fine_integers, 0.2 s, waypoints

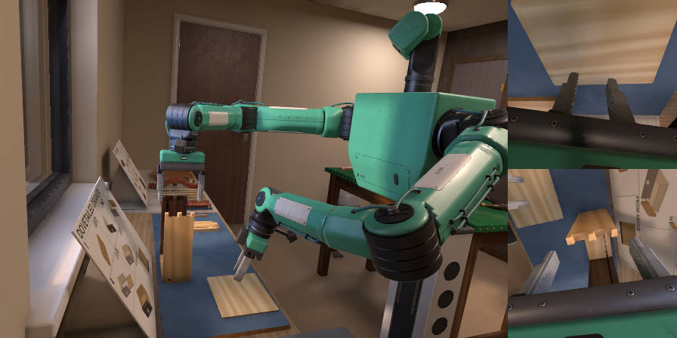R 699 -87 254, 0 5 -100, 100 -2 0, 92. L 548 7 75, 33 -9 -94, 27 96 0, 36. Base. Camera 805 760 506, -33 -92 -19, -94 32 9
69863,-8745,25437,-22168,-21775,-567,9158,54835,740,7478,3766,27656,-681,3613,0,0,0

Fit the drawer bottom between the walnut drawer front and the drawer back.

69878,-8742,25429,-22169,-21772,-576,9158,55247,975,4785,3768,27659,-685,3613,0,-2,1
